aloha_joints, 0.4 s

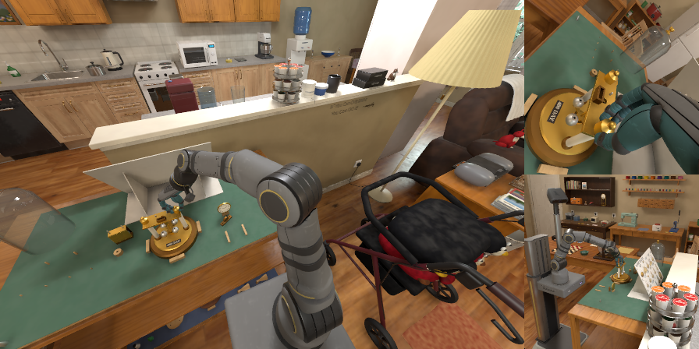R joints 1 21 30 94 23 45 -61, 457 271 167, -1 -1 -100, 29 96 -1, 15, tips 12 24 104, 21 51 106, 5 52 105. Torso joints 532. Base. Camera 16 129 659, 68 -27 -68, -37 -93 0
[0.019, 0.360, 0.526, 1.633, 0.403, 0.793, -1.061, 0.18, 0.012, 0.024, 0.104, 0.021, 0.051, 0.106, 0.005, 0.052, 0.105, 0.532, 0.000, 0.000, 0.000]

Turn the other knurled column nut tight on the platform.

[-0.535, 0.173, 0.084, 1.830, -0.271, 0.526, 0.397, 0.00, 0.014, 0.036, 0.102, 0.019, 0.043, 0.104, 0.005, 0.048, 0.103, 0.532, 0.000, 0.000, 0.000]
